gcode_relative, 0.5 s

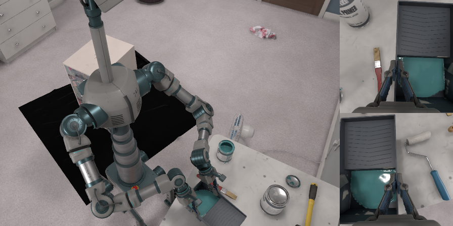R 576 -42 110, 56 0 -83, -1 -100 -1, 2. L 580 106 106, 56 -1 -83, -1 -100 1, 2. Base. Camera 824 -447 1399, -45 45 -77, 72 70 -1

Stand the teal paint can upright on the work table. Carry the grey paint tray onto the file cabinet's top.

T1 G91 G1 X-0.6 Y-1.2 Z60.8 A0.0 B0.0 C0.0 S0.5
T2 G91 G1 X0.5 Y-0.5 Z60.4 A0.0 B0.0 C0.0 S0.0
